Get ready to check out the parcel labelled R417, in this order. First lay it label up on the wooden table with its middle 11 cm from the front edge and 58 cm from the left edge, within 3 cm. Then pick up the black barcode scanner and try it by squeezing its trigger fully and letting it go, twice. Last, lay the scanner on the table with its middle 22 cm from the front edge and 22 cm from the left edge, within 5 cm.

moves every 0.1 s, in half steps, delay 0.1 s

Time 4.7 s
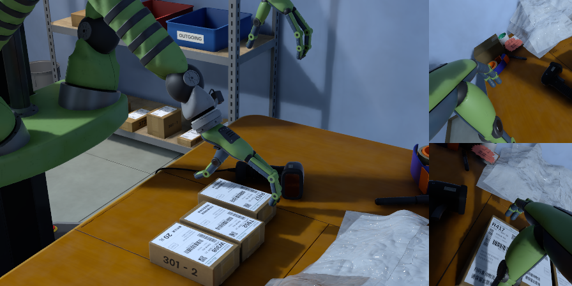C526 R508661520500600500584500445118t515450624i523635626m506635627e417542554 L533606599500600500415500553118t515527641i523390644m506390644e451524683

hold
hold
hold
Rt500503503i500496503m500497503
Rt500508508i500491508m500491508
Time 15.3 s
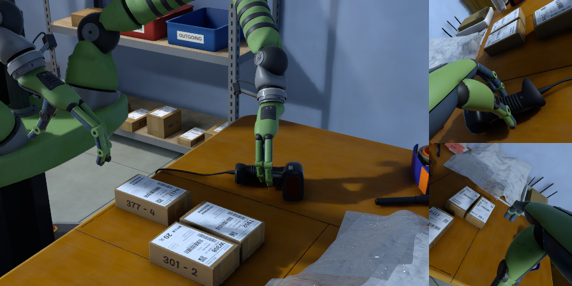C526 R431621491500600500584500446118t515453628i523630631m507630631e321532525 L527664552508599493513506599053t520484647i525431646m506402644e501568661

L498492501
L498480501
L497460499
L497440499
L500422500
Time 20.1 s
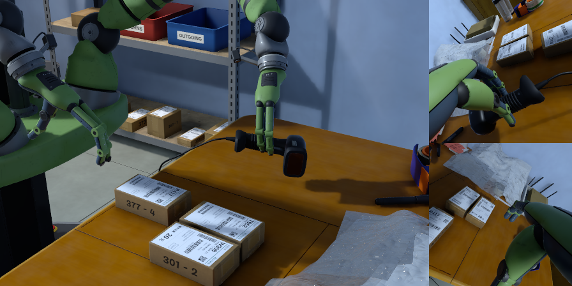C526 R431621491500600500584500446118t515453628i523630631m507630631e321532525 L527644552508600494512505599043t521482647i526429646m508419649e496558663

Lt499489500i498513496m499515496
hold
hold
hold
hold
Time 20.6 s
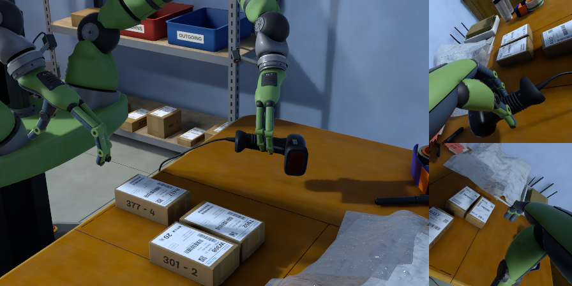C526 R431621491500600500584500446118t515453628i523630631m507630631e321532525 L527644552508600494512505599043t521484647i525431646m508422649e496558663

Lm500492500
Li498513496m500485501
Lm500485501
Lt501490500m500485500
Li497515496
Lm501497499
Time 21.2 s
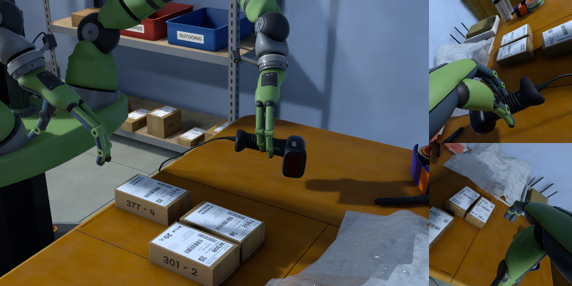C526 R431621491500600500584500446118t515453628i523630631m507630631e321532525 L527644552508600494512505599052t519482647i526430646m508401650e496558663

Lm500502500
hold
hold
L507498524
L515502550
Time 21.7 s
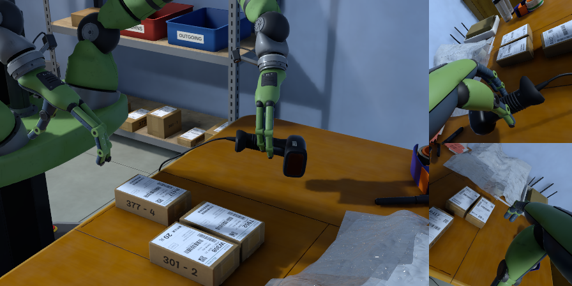C526 R431621491500600500584500446118t515453628i523630631m507630631e321532525 L527644552508600494512505599052t520482647i525430646m508402649e496558664

L526506586
L530510605e503508587
L536512621
L536514625
L537526622
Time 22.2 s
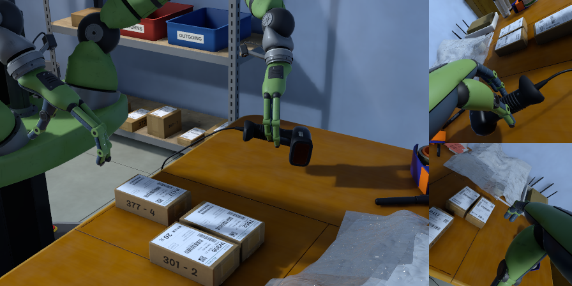C526 R431621491500600500584500446118t515453628i523630631m507630631e321532525 L534647574508599494512505599052t520482647i525430646m508402649e495559682

L532542611
L521562578
L511574541
L501566512
L498552501
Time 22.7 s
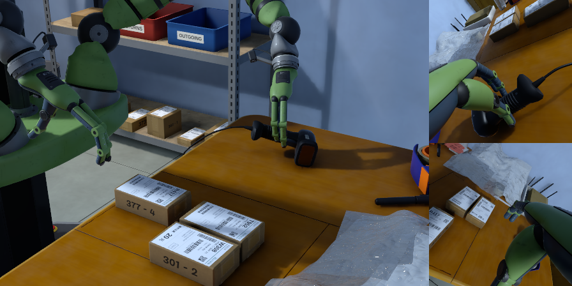C526 R431621491500600500584500446118t515453628i523630631m507630631e321532525 L539660590508600493512506599052t520482647i525430646m508402649e497566692

L497528499
hold
L498502501
hold
hold
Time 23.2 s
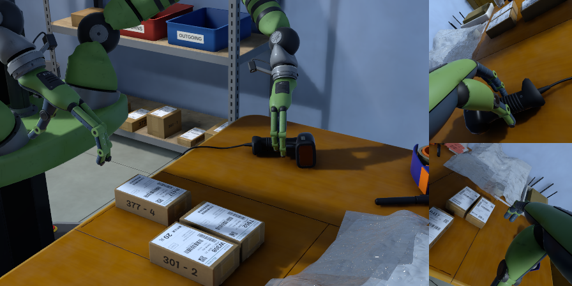C526 R431621492500600500584500446118t515453628i523630631m507630631e322532525 L539663590508599493512506599052t520482647i525430646m508402649e498568692

hold
Lt498511499i500491500
Lt498513500i500485502
Li498485501
Lt498513499i499485500m500500498
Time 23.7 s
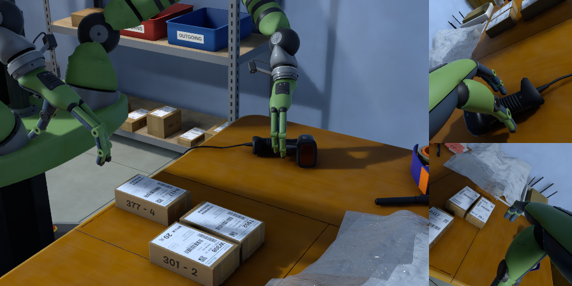C526 R431621491500600500584500446118t515453628i523630631m507630631e321532525 L539664590508599493512506599070t518494647i524416647m508402649e499568692

Lt498515497i499490498m499497497
Lt498514497i500492498m499497497
Li500494498m499499497
hold
Lt500501500m499501498
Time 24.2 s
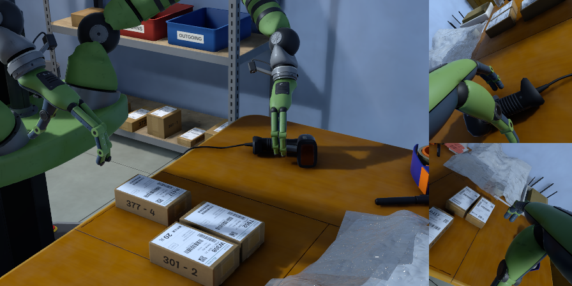C526 R431621491500600500584500446118t515453628i523630631m507630631e321532525 L539663590508599494512505599094t516510644i524403644m507400645e498567692

hold
hold
hold
L498476501t500498499
L498450501t501497501
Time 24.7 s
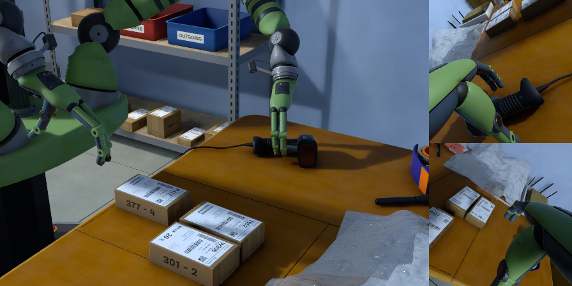C526 R431621491500600500584500446118t515453628i523630631m507630631e321532525 L539663590508600494512505599092t516509645i524403644m506401644e498567692

L498416501
L497398502t500497502
L488384508t500497501
L474382515t500497501
L459390525t500497501
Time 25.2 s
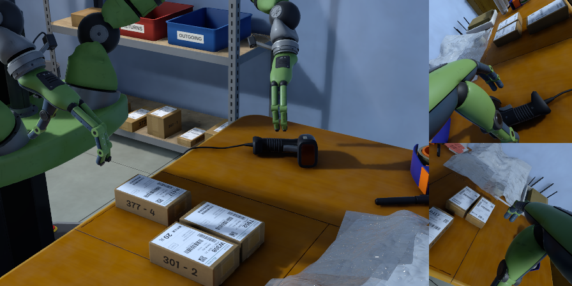C526 R431621491500600500584500446118t515453628i523630631m507630631e321532525 L538644590508599493512506599088t517505647i524403644m506401644e493559693

L451406531t500497501
L452426530t501496501
L461446524t500499500
L477468516t500503498
Lt500504498
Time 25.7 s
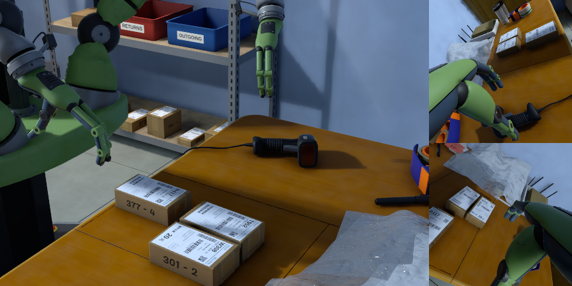C526 R431621491500600500584500446118t515453628i523630631m507630631e321532525 L529627596508599493512506599085t517502648i524403644m506401644e480546698

Lt499505497
Lt499505497
Lt499505497
hold
hold
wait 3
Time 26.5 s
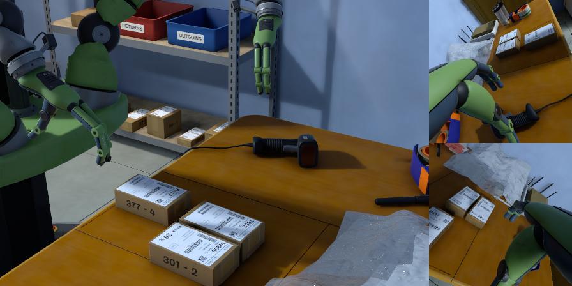C526 R431621491500600500584500446118t515453628i523630631m507630631e322532525 L528626596508600494512505599094t516511644i524403644m506401644e478545699

Lt501498499
Lt501497502
Lt500497502
Lt500497502
Lt500497501
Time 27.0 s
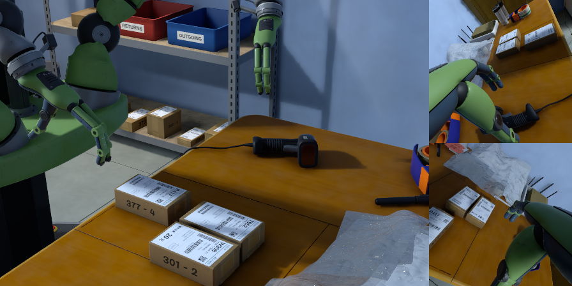C526 R431621491500600500584500446118t515453628i523630631m507630631e322532525 L528626596508600494512505599090t516506647i524403644m506401644e478545699

Lt500497501
hold
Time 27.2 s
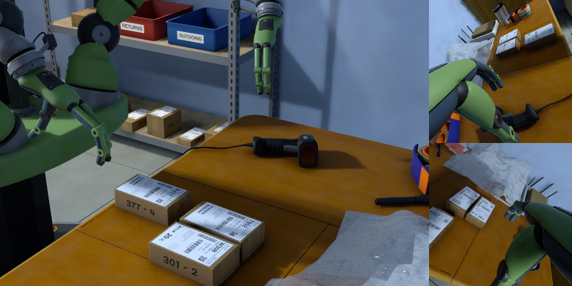C526 R431621491500600500584500446118t515453628i523630631m507630631e322532525 L528626596508600494512505599088t517505648i524403644m506401644e478545699

Lt501496500
Lt500499500
Lt500502499
Lt500505498
hold
Lt500503498
Lt499502498
Lt499502498
hold
hold
hold
hold
hold
Lt500501500
hold
hold
hold
hold
Lt501498499
Lt501497502
Lt501497502
Lt500497501
Lt500497501
Lt500497501
hold
Lt500497500
Lt500501499
Lt500503498
Lt500504498
Lt500503498
Lt500503498
Lt499503498
hold
hold
hold
hold
hold
Lt501498499
Lt501497502
Lt501497502
Lt500497502
Lt500497501
Lt500497501
Lt500497500
Lt500497500
Lt500501499
Lt500503498
Lt500504498
Lt500504498
Lt500503498
Lt500503498
hold
hold
hold
hold
hold
Lt500499499
Lt500497502
Lt500497502
Lt500497501
Lt500497501
Lt500497501
hold
Lt500497500
Lt500501499
Lt500503498
Lt500504498
Lt500503498
Lt500503498
Lt500503498
hold
hold
hold
hold
Lt500498499
Lt500497502
Lt500497502
Lt500497501
Lt500497501
Lt500497501
hold
Lt500497500
Lt500501499
Lt500503498
Lt500504498
Lt500504498
Lt500503498
Lt500503498
hold
hold
hold
hold
hold
Lt500499499
Lt500497502
Lt500497502
Lt500497501
Lt500497501
Lt500497501
hold
Lt500497500
Lt500501499
Lt500503498
Lt500504498
Lt500503498
Lt500503498
Lt500503498
hold
hold
hold
hold
Lt500498499
Lt500497502
Lt500497502
Lt500497501
Lt500497501
Lt500497501
hold
Lt500497500
Lt500501499
Lt500503498
Lt500504498
Lt500504498
Lt500503498
Lt500503498
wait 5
Lt500499499
Lt500497502
Lt500497502
Lt500497501
Lt500497501
Lt500497501
hold
Lt500497500
done
